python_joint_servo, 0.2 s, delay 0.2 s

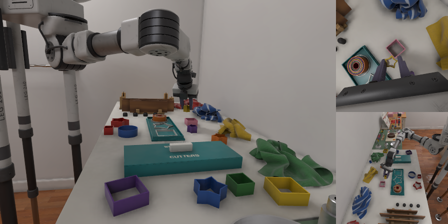R joints 23 97 -97 118 -94 51 13, 600 363 104, 5 50 -86, 100 -10 0, 30. Torso joints 636. Base. Camera 716 -567 272, -22 95 -21, 97 23 4
arm.servo_j([0.394, 1.694, -1.700, 2.064, -1.645, 0.884, 0.234])
arm.gripper.move(0.030)
torso.move(0.636)
base.move(0.000, 0.000, 0.000)

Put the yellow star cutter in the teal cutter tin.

arm.servo_j([0.543, 1.659, -1.711, 2.267, -1.546, 0.881, -0.096])
arm.gripper.move(0.026)
